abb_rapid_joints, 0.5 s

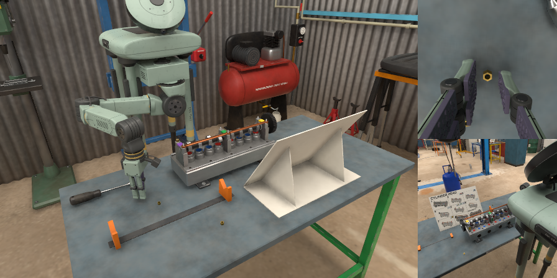R joints 99 96 -82 115 -81 94 -34, 558 -286 30, 0 0 -100, -78 63 0, 24. Torso joints 601. Base. Camera 1372 -467 652, -77 44 -47, 51 86 -3
MoveAbsJ [98.8,96.1,-82.1,115.3,-81.2,94.5,-34.1], vmax, fine, tool0;
g_MoveTo 24.4;
Set_torso [601.0];
Set_base [0.0,0.0,0.0];

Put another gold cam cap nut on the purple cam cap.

MoveAbsJ [98.8,95.4,-83.3,115.6,-82.4,93.7,-33.8], vmax, fine, tool0;
g_MoveTo 7.4;
